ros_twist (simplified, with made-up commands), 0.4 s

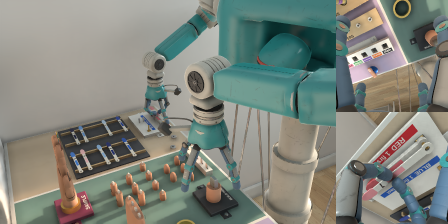R 22 -546 37, -1 -1 -100, 94 -34 -1, 5, tips 0 -9 112, 91 0 113, 0 9 112, -86 0 116. L 349 -46 211, 0 0 -100, 0 -100 0, 126, tips 0 73 123, 73 0 123, 0 -73 123, -73 0 123. Base. Camera 817 310 666, -62 -62 -47, -69 72 -4

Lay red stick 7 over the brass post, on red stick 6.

right_twist: {linear: {x: 0.003, y: -0.002, z: -0.003}, angular: {x: -0.01, y: -0.02, z: -0.02}}
right_gripper: {position: 0.000}
right_thumb: {thumb_x: 0.000, thumb_y: 0.000, thumb_z: 0.000}
right_index: {index_x: 0.000, index_y: 0.000, index_z: 0.000}
right_middle: {middle_x: 0.000, middle_y: 0.000, middle_z: 0.000}
right_ring: {ring_x: 0.000, ring_y: 0.000, ring_z: 0.000}
left_twist: {linear: {x: 0.000, y: 0.000, z: 0.000}, angular: {x: 0.00, y: 0.00, z: 0.00}}
left_gripper: {position: 0.126}
left_thumb: {thumb_x: 0.000, thumb_y: 0.000, thumb_z: 0.000}
left_index: {index_x: 0.000, index_y: 0.000, index_z: 0.000}
left_middle: {middle_x: 0.000, middle_y: 0.000, middle_z: 0.000}
left_ring: {ring_x: 0.000, ring_y: 0.000, ring_z: 0.000}
cmd_vel: {linear: {x: 0.000, y: 0.000}, angular: {z: 0.000}}
